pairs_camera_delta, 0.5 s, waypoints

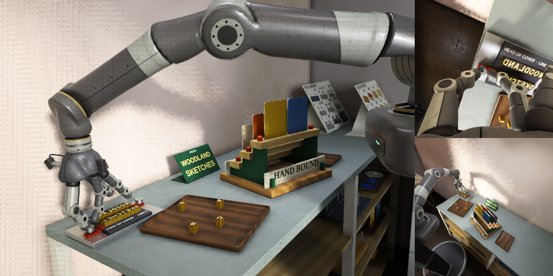R -289 196 864, 6 97 23, 35 -24 91, 13, tips 0 -19 176, 30 125 157, 0 17 178, -30 125 157. Base. Camera 1297, -5 -98 -21

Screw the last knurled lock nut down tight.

position x=-3 y=-1 z=+0 rotation rx=-2.9 ry=-58.2 rz=-12.5 grip=+1 thumb thumb_x=+0 thumb_y=+0 thumb_z=+0 index index_x=+0 index_y=+1 index_z=+0 middle middle_x=+0 middle_y=+0 middle_z=+0 ring ring_x=+0 ring_y=+1 ring_z=+0 | base forward=+0 left=+0 turn_left=+0.0
